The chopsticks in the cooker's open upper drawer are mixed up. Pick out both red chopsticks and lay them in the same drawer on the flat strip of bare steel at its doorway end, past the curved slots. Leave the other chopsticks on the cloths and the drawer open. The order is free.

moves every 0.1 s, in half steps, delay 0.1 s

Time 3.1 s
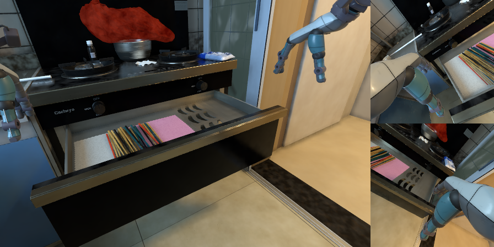C528 R590544408501600500452500588119t521486652i530630654m506630655e672430317 L399553356500600500549500413119t521513652i530370654m506370654e415568244

hold
Ri499500500m500498500
Ri497500500m500476498
Ri494500500m501446482
Ri493500499m502433454
Rm502451448
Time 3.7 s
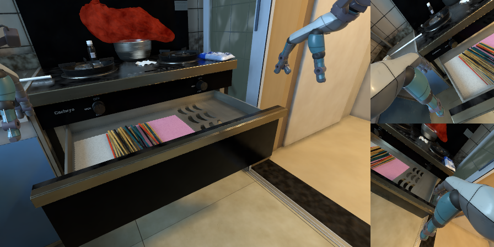C528 R590544408501600500452500588103t521486652i526629653m506589645e672430317 L399552356500600500549500413119t521513652i530370654m506370654e415568244

Rm502478462
hold
Rm501498492
Rm500500494
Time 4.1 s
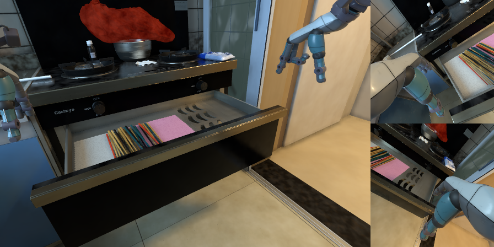C528 R590544408500600500452500588083t521486652i522625654m508554598e672430317 L399552356500600500549500413119t521513652i530370654m506370654e415568244

R500498500 L500498500
Re498500495 Le498506505
R500498500e493500490 L500496500e492512512
Re491504487 Le490520517
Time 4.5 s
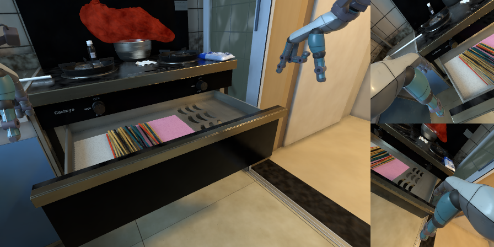C528 R590544408500600500452500588083t521486652i522625654m508554593e672430317 L399552356500600500549500413119t521513652i530370654m506370654e415568244

Re491506485 Le488520521
Re492512483 Le487524523
Re493514481 Le487524523
Re495518482 L500500500e487524523
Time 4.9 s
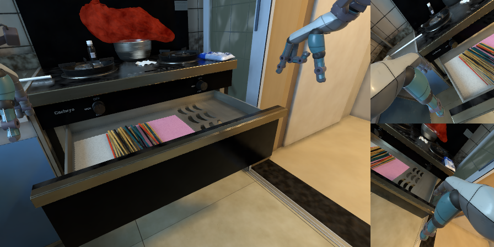C528 R590544408500600500452500588083t521486652i522625654m508554593e671432314 L399552356500600500549500413119t521513652i530370654m506370654e413572248

Re498520484 Le488522521
R500502500e500520489 L500502500e490518517
Re501514494 Le493512510
hold
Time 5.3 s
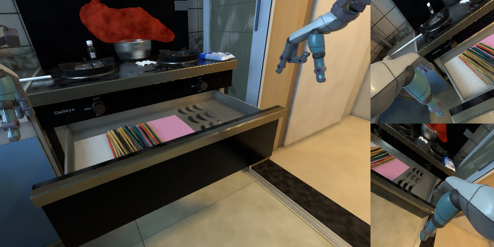C528 R590544408500600500452500588083t521486652i522625654m508554593e670435311 L399552356500600500549500413119t521513652i530370654m506370654e410577252

hold
hold
hold
hold
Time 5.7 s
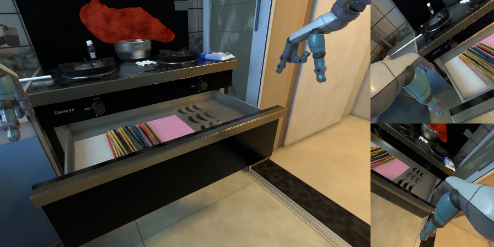C528 R590544408500600500452500588083t521486652i522625654m508554593e670436310 L399552356500600500549500413119t521513652i530370654m506370654e410577252

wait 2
R502500501
R504502502e512514499
R507502503e521526498
R509502504499498502500e526534496
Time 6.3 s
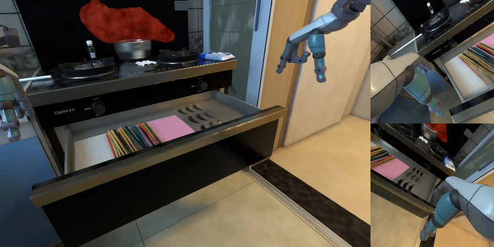C528 R590544408501600500452500588083t521486652i522625654m508554593e671437310 L399552356500600500549500413119t521513652i530370654m506370654e410577252

R509502504e528538495
R506504505501498503500e532546497
R506504505501496503500e536554499
R506506505e537562501
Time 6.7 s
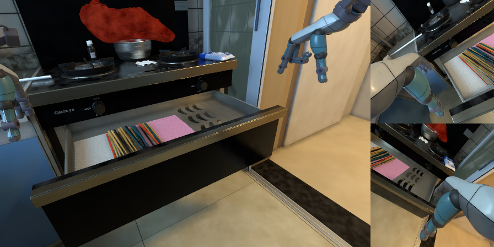C528 R592544409499600500451499587083t521486652i522625654m508554593e677445310 L399552356500600500549500413119t521513652i530370654m506370654e410578253

R505508504499494502500e536570503
R499510506499494502500e534576507
R495510506499492502500e531582510
R490512507499490502500e527588512
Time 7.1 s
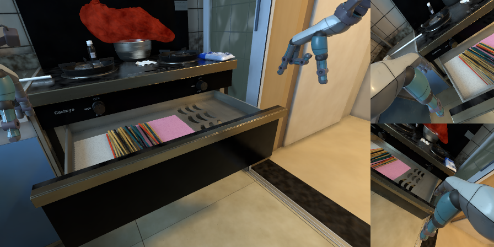C528 R592546410497600500448499585083t521486652i522625654m508554593e684459310 L399552356500600500549500413119t521513652i530370654m506370654e410577252

R484512506499488502500e523594517
R478512505499488502500e517596521
R470510504499486502500e510596526
R465510504499484502500e501594531
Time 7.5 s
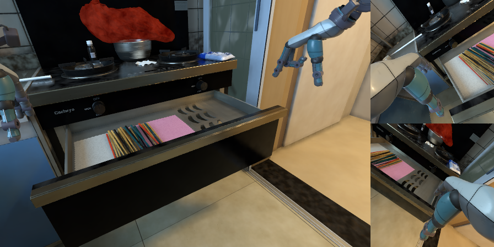C528 R590548411496600499442498581083t521486652i522625654m508554593e689477313 L399552356500600500549500413119t521513652i530370654m506370654e410577252

R458506505499484502500e496592533
R452506505499482502500e490594537
R447502505499482502500
R446498502501480503500
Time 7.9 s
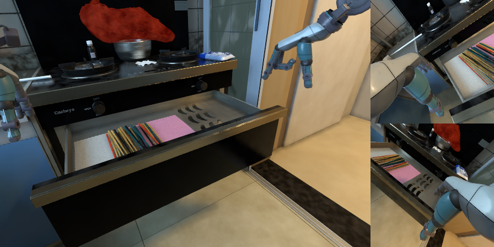C528 R581550412495600498433498574083t521486652i522625654m508554593e688496320 L399553356500600500549500413119t521513652i530370654m506370654e410578252

R443496500502480501500e469576543
R441492500502480501500e464566545
R441490500502480501500e462556544
R445490499503480499500
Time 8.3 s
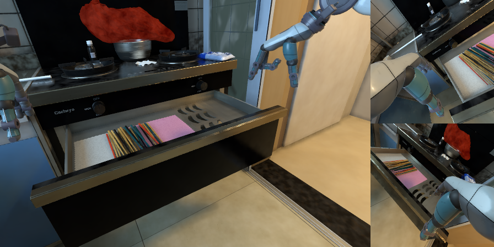C528 R570549413494600498423497564083t521486652i522625654m508554593e682512329 L399552356500600500549500413119t521513652i530370654m506370654e410577252

R448488498503482499500
R451486497503484499500
R456486495502486501500
R460488495503486499500
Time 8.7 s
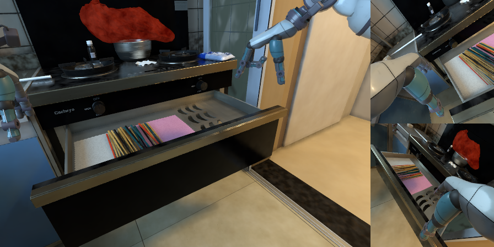C528 R559547412495600499416496553083t521486652i522625654m508554593e674522337 L399552356500600500549500413119t521513652i530370654m506370654e410577252

R467488496503488499500e474514523
R475492497503492499500
R483492499502496501500
hold
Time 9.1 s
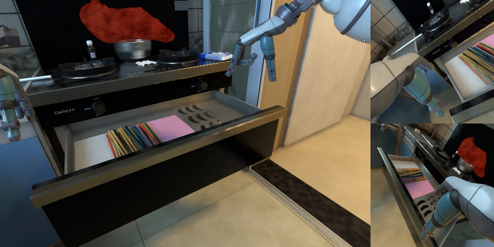C528 R552544412495600500411496546083t521486652i522625654m508554593e668526342 L399552356500600500549500413119t521513652i530370654m506370654e410577252

R497498501500498500500
R500500500
hold
hold
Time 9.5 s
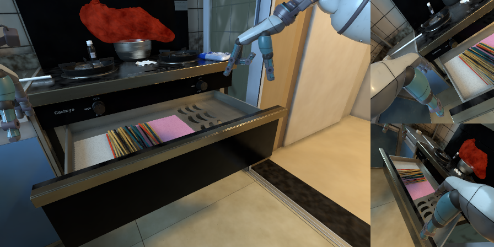C528 R551544412495600500411496545083t521486652i522625654m508554593e667526343 L399552356500600500549500413119t521513652i530370654m506370654e410577252

R480510500499494502500t500503501i499496501
R459520503501486503500t500506501i499493500
R436534506501476503500t500510501i500490500
R427538506501468503500t500511500i500491499
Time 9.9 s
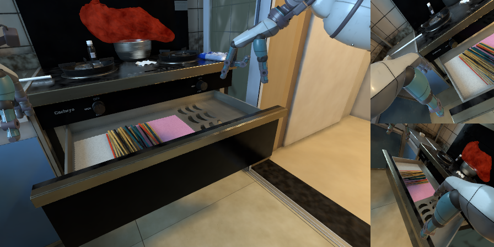C528 R546546412494600500408494539076t522491653i521619655m508554593e664529345 L399552356500600500549500413119t521513652i530370654m506370654e410577252

R425540506501464503500t500511500i500492499
R429538505501462503500t500510500i500491500
R434534505501462503500t500510500i500490496
R434534505501462503500t500510499i501489490 L500500500
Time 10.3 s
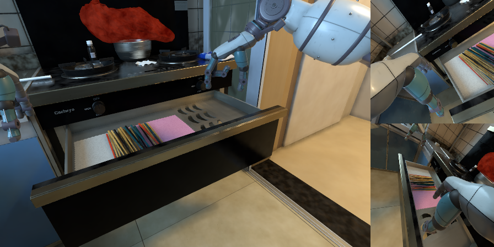C528 R531554413492600499401493514056t522504653i521607654m508554593e650539353 L399552356500600500549500413119t521513652i530370654m506370654e410577252

R436532506502462505500t500510494i502490485
R436532506502462505500t502512486i503491485
R437534504501462503500t502511482i502491491
R432536504501462503500i502491496e417516528
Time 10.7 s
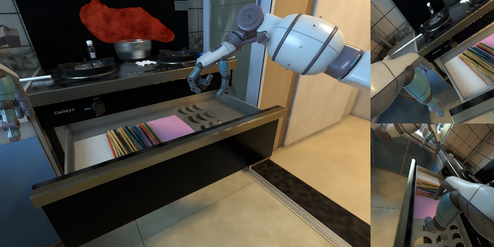C528 R518561414490599497401490487034t523519644i524592637m508554593e634546359 L399552356500600500549500413119t521513652i530370654m506370654e410577252

R424536507501462503500t500506493i501490499
R418540507501464503500t500508498i501490500
R407542506501472503500t500510499i500495500
R402546508502482501500i501495500
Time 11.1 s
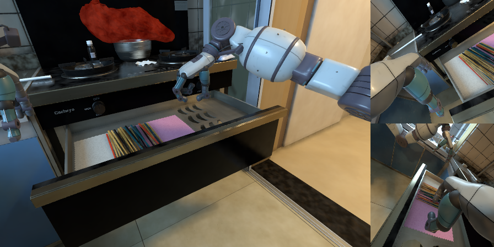C528 R502569415489599494408488462019t524528634i526581636m508554593e615549365 L399552356500600500549500413119t521513652i530370654m506370654e410577252

R397544508t500506500i500496500
R396542508t500507500
R396538508t500498499i500498499e412500506
R396538508502500501500t501503498i501493497m500500497
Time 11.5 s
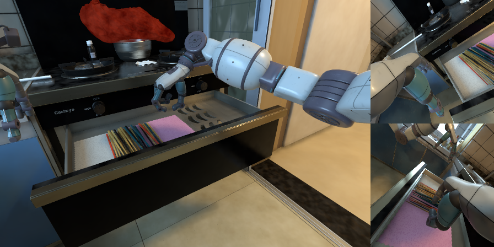C528 R481578417489599493411488456008t524537634i526576636m508554593e594552368 L399552356500600500549500413119t521513652i530370654m506370654e410577252

R404540509t500499500i500499500m500500501
R416550506t500502501i500501501m500500501
R445556506t500503501
R471560502t500502499i500499499
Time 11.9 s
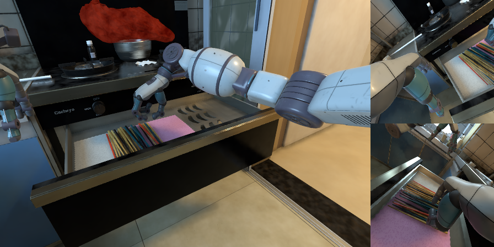C528 R463587419489599493411488456007t524537633i527575635m508554593e575552368 L399553356500600500549500413119t521513652i530370654m506370654e410577253

R490552502t501506497i501494497m500500496
R499538502t500502500i500501500m500500501
R501518503502502501500m500500501
R500508500
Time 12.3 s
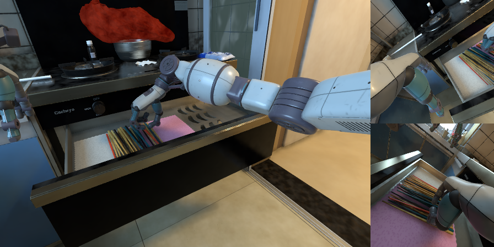C528 R461596419489599494411488456002t525542632i527573634m508554592e571555366 L399552356500600500549500413119t521513652i530370654m506370654e410577252

hold
hold
R505510498
R508522497
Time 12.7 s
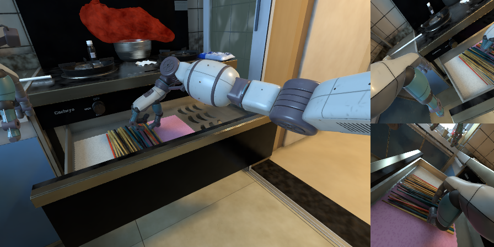C528 R460597419489599495411488457004t524541633i527576635m508554593e571556365 L399552356500600500549500413119t521513652i530370654m506370654e410577252

R511530496
R508526497
R505524498e507504499
R501520498
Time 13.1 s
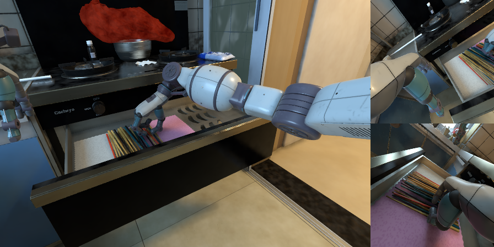C528 R462602418489599495411488456004t524541633i527576635m508554593e573558364 L399553356500600500549500413119t521513652i530370654m506370654e410578252

R500516500
R500516500
Rt500498501
Rt500498502
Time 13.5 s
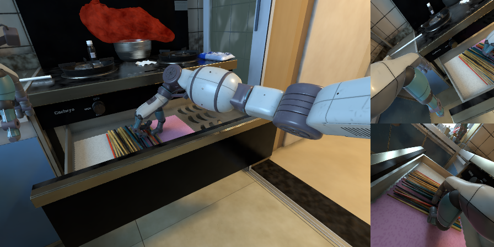C528 R462604418489599495411488457003t524542632i527576635m508554593e573558364 L399552356500600500549500413119t521513652i530370654m506370654e410577252

Rt500497502
Rt500497503
Rt500499502i500499500
R500508500t500503502i500496501
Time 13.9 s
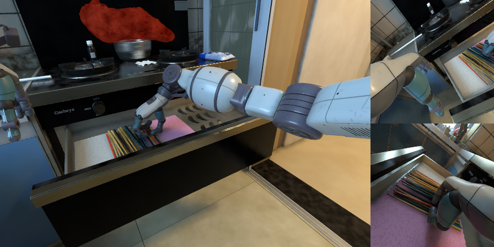C528 R462604418489599495411488457003t524542632i527576635m508554593e573558364 L399552356500600500549500413119t521513652i530370654m506370654e410577252

R500504500
Ri500495500
Rt500502501i501495500
Rt500502501i501495500
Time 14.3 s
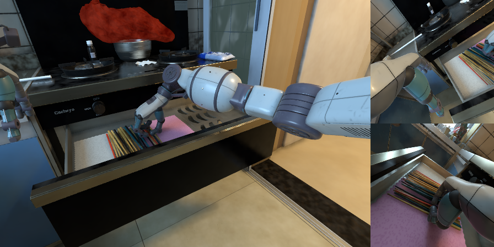C528 R462603418489599495411488456000t524545633i527571636m508554593e573558364 L399552356500600500549500413119t521513652i530370654m506370654e410577252

Rt500503501i501495500
Rt500499500i500499499
R500504500t500501498i500498498m500500498
R500502500m500500496
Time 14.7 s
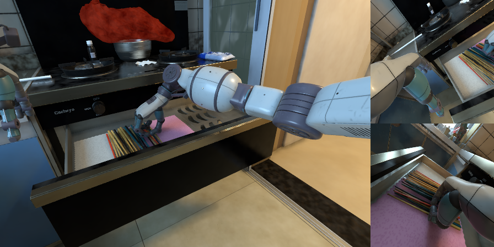C528 R462603418489599495411488456000t524546633i528568636m508554593e573558364 L399552356500600500549500413119t521513652i530370654m506370654e410577252

R500494500t501503499i501496499
R500486500t501504499m500500496
R500480500t501505499i501496498m500500496
R500478500i501495497m500500496
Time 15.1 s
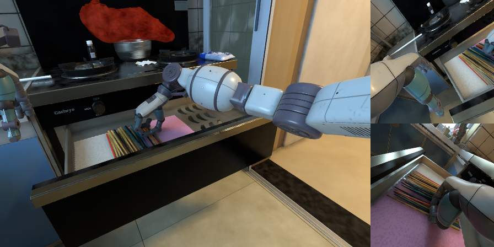C528 R462602418489599495411488457000t524546633i528568636m508554588e573558364 L399552356500600500549500413119t521513652i530370654m506370654e410577252

R500474500t501506498m500500496
R500474500t501506497i501494497
R500474500t501507497m500501497
R500480500i501493496
